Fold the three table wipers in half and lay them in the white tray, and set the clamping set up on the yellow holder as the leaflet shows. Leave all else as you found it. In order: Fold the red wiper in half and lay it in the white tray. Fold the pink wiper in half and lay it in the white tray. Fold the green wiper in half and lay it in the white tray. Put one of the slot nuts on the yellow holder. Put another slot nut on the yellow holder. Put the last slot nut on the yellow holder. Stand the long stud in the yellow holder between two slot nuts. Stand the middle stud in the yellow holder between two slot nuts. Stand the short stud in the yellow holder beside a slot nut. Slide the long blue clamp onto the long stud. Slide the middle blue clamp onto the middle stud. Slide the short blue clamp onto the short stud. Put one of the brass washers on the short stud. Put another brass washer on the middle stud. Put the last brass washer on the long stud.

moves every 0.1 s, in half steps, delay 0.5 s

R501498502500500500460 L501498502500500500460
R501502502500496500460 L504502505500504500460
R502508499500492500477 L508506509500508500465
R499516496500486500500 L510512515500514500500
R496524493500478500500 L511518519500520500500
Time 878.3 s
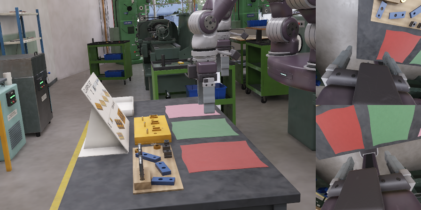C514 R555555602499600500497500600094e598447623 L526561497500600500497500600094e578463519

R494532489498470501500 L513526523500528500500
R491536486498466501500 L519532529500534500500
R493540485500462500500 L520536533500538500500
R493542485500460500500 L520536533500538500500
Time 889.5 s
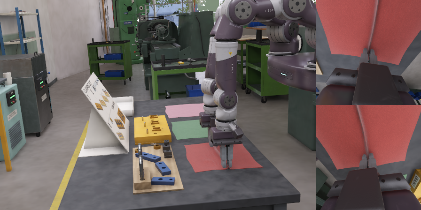C514 R542622583500600500400500494007e564500596 L546622533499600500600501506008e558496534

hold
R501500502
hold
hold
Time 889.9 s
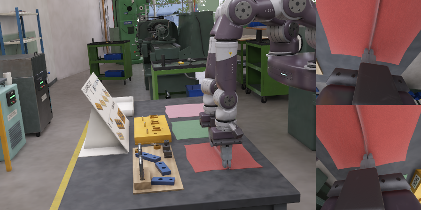C514 R542622583500600499400500494002e564500596 L545622533499600500600501506003e558496534

R501500502500500500495 L501500502500500500495
hold
hold
hold
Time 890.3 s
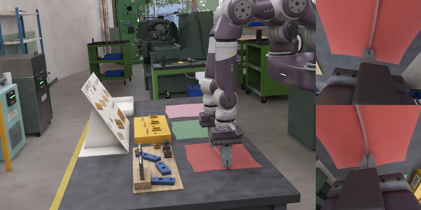C514 R542622583500600500400500495005e564500596 L545622533499600500600501506004e558496534

hold
hold
R501492502 L501492502
R501486502 L501486502
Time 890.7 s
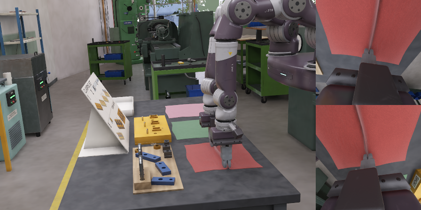C514 R542622583500600500400500495002e564500596 L545622533499600500600500506003e558496534

R501478502 L501478502
R501470502 L501470502
R503460500 L501460502
R504456502 L503456500
R503454503 L503454500
R501452502 L501452502
R501452502 L501452502
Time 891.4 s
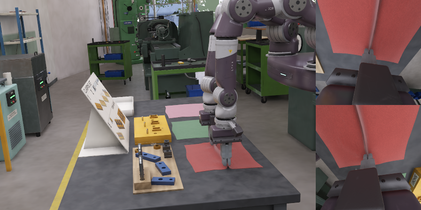C514 R542620583500600500400500495002e565498597 L545620533499600500600501506003e559494534

R501452502500498500500 L501454502
R501454502 L501454502499498498500
R501454502 L500452500
R503454503 L503452500
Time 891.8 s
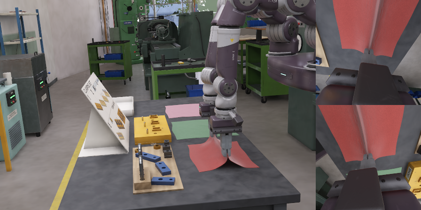C514 R542611583500600499400500495002e567490598 L545611533499600500600501506003e562486534

R503452503 L501454502
R504452502 L501454502
R501454502 L501454502
R501454502 L503452500
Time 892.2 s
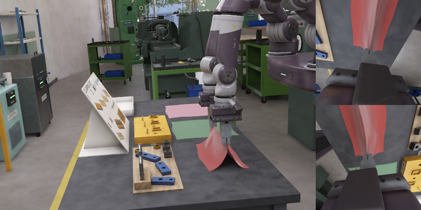C514 R542601583500600499400500494002e570482600 L545601533499600500600501506003e566477535

R501454502 L501454502
R501458502 L501458502
R501466502 L501466502
R501474502 L500474500
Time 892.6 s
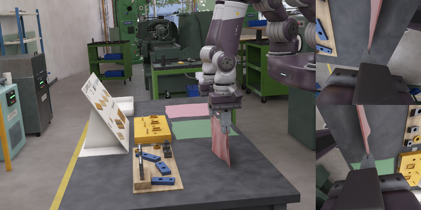C514 R542591583500600499400500494002e573474603 L545591533500600500600500506003e571469536

R501482502 L500482500
R501490502 L503490500
hold
hold
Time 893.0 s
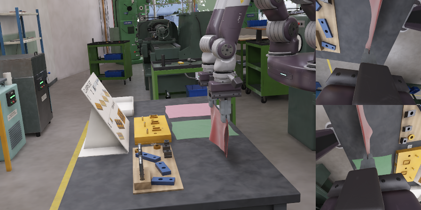C514 R542582583500600499400500494002e577468605 L545582533500600500600500506003e577462536

hold
hold
L501498502
hold
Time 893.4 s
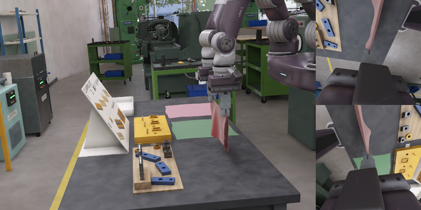C514 R542578583500600499400500494002e579465606 L545578533500600500600500506003e579460536

hold
hold
hold
hold
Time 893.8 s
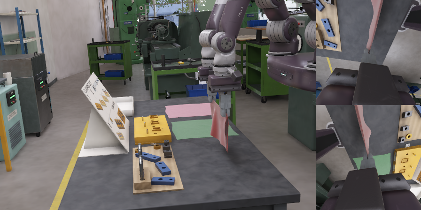C514 R542578583500600499400500494002e579465606 L545578533500600500600500506003e579460536

hold
hold
hold
B501498500
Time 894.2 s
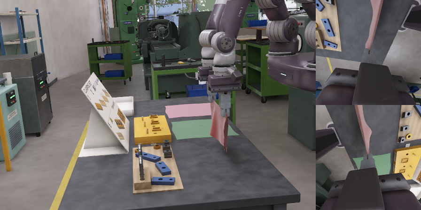C514 R542578583500600499400500494002e579465606 L545578533500600500600500506003e579460536

B503493500
R503498503 B506486500
R501498507500498500500 B509479500
B512473500
R499500506500500500500 B515466500
B518460500
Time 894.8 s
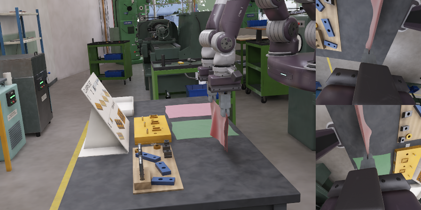C514 R542578583500600499400500494002e578465606 L545578533500600500600500506003e579460537

B521454500
R503498503 B523449500
B525445500
B526441500
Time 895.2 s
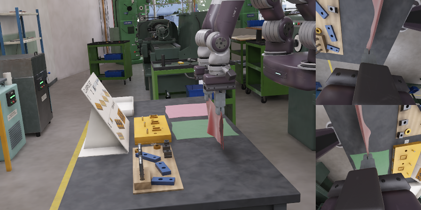C514 R538578591500600500400500493002e575465614 L541578541500600500600500506003e575460545

B528438500
B529435500
B530434500
B530433500
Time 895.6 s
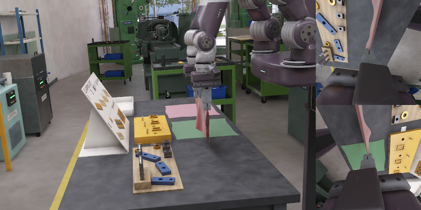C514 R529578609500600500400500493002e565466633 L532578559500600500600500506003e566460563

B530433500
B530433500
B529435500
B528436500
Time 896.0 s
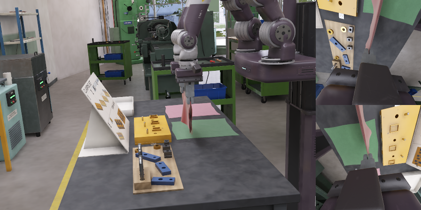C514 R516578635500600500400500493002e553465658 L520578585500600500600500506003e554460589

B527439500
B525443500
B523448500
B522452501
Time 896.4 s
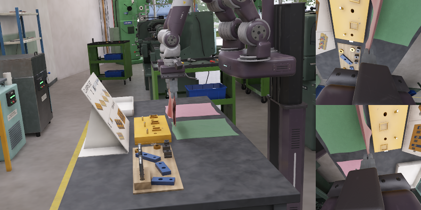C514 R502578663500600500400500493002e539465686 L506578613500600500600500506003e540460617

B520458501
B516464500
B513470499
B510476500
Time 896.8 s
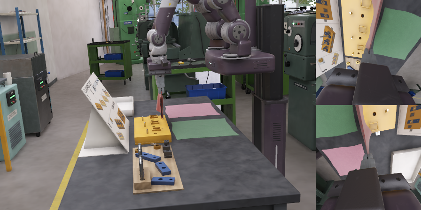C514 R490578689500600500400500493002e527465711 L493578639500600500600500506003e528460642

B507483500
B504490500
hold
hold
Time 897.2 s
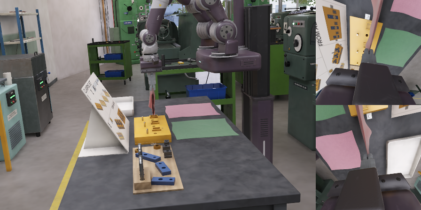C514 R481578707500600499400500493002e518465729 L484578657500600500600500507003e519460660

hold
hold
hold
hold
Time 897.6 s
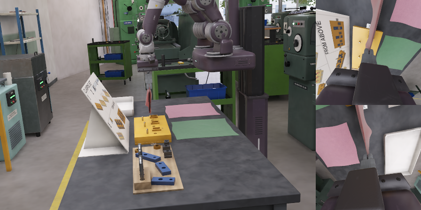C514 R477578715500600499400500493002e514465737 L481578665500600500600500506003e515460668

hold
hold
hold
hold
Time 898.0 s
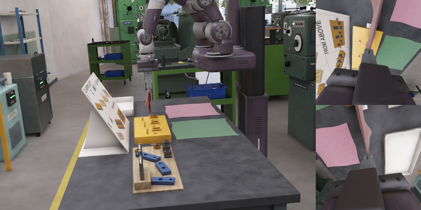C514 R478578714500600500400500493002e514465737 L481578664500600500600500506003e515460668

R500498510 L500498510
R499498521 L499498521
R498498533 L498498533
R497498544 L496498542
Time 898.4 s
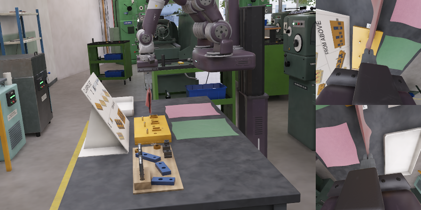C514 R477578714500600500400500493002e514465737 L481578664500600500600500506003e515460668

R495498554 L495498554
R491498562 L494498562
R492500566 L494498565
R494500568 L494498565
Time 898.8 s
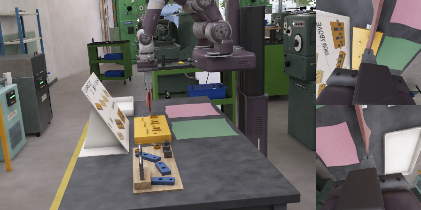C514 R477578716500600500400500493002e514465738 L480578666500600500600500506003e515460669

R494498565 L492498566
R494498565 L492498566
R494498565 L494498565
R493498563 L494498565
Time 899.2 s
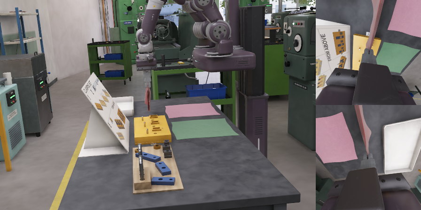C514 R476578726500600499400500493002e513464744 L479578676500600499600500506003e514460675

R491498564 L494498565
R492498566 L494498565
R493498563 L492498566
R490498563 L491500564
